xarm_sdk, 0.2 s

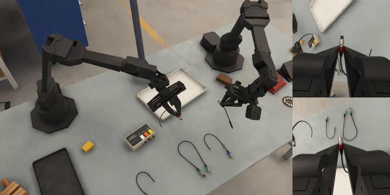R 385 -14 164, 46 34 -82, 12 -94 -32, 8. L 411 180 157, -33 -43 -84, 27 81 -53, 8. Camera 843 -341 938, -58 25 -77, 39 92 0
right.set_servo_cartesian([384.5, -14.3, 164.3, -158.6, -28.0, -3.0])
right.set_gripper_position(108)
left.set_servo_cartesian([410.9, 179.8, 156.7, -147.9, -8.7, 156.0])
left.set_gripper_position(109)

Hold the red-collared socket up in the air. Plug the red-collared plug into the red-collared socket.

right.set_servo_cartesian([338.1, 3.0, 171.1, -154.5, -26.9, -2.0])
right.set_gripper_position(0)
left.set_servo_cartesian([399.2, 132.4, 163.2, -137.9, -11.5, 165.3])
left.set_gripper_position(0)
